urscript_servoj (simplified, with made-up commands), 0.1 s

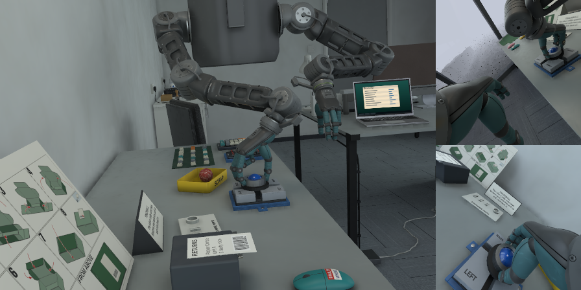R joints 53 -7 -70 48 19 -107 129, 569 -31 61, 0 -1 -100, 16 -99 1, 51, tips 12 12 124, 24 78 125, 6 77 125, -10 43 56. L joints 7 61 -39 136 16 -73 62, 399 224 132, 0 0 -100, -100 -1 0, 88, tips 15 5 124, 24 -98 125, 6 -99 125, -10 -40 66. Torso joints 434. Base. Camera 1637 -166 391, -98 4 -21, 6 100 -8
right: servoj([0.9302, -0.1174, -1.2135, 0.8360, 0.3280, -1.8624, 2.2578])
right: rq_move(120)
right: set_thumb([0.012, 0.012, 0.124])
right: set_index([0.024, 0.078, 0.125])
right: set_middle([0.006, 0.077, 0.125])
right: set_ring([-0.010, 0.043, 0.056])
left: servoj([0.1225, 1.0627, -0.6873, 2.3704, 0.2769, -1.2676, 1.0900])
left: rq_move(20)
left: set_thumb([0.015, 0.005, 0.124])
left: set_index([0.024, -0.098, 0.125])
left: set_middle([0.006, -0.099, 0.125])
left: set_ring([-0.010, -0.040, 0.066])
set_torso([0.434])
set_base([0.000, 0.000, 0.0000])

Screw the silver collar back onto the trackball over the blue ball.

right: servoj([0.9298, -0.1165, -1.2135, 0.8379, 0.3271, -1.8607, 2.2574])
right: rq_move(159)
right: set_thumb([0.017, 0.040, 0.119])
right: set_index([0.022, 0.061, 0.122])
right: set_middle([0.005, 0.061, 0.120])
right: set_ring([-0.010, 0.042, 0.056])
left: set_index([0.024, -0.099, 0.125])
left: set_middle([0.006, -0.100, 0.125])
